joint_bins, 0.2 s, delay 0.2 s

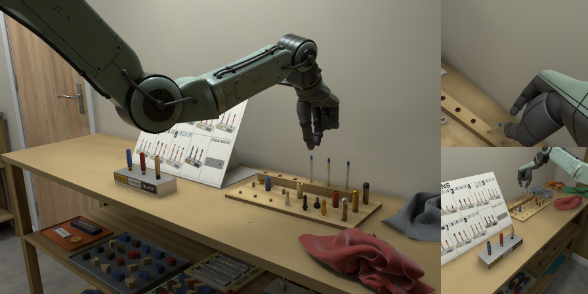R joints -5 34 74 15 -70 -22, 783 130 147, 5 2 -100, 89 45 5, 6, tips 19 39 148, 21 75 151, 7 52 89, -13 48 80. Torso joints 766. Camera 134 -702 414, 41 88 -26, 90 -43 -4

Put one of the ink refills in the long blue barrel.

127 126 125 128 133 127 14 128 128 128 128 128 128 128 128 128 128 128 128 128
